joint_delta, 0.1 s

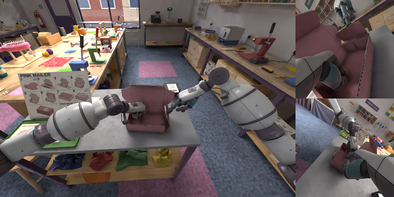R joints 58 44 -27 107 89 -89 -46, 626 -204 124, 0 5 -100, 6 100 5, 0, tips 45 95 117, 40 137 149, 7 50 81. L joints 69 46 -63 115 50 -52 11, 651 50 23, 13 -6 -99, -61 78 -13, 0, tips 19 -53 151, 25 -65 155, 9 -56 79. Torso joints 483. Base. Head 0 42. Camera 191 0 605, 75 0 -67, 0 -100 0

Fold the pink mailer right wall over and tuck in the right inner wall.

R507491495496495500504500t500500500i500500499m500500500 L489494494481492518492500t507472487i506533484m500500500 T499 B500500500
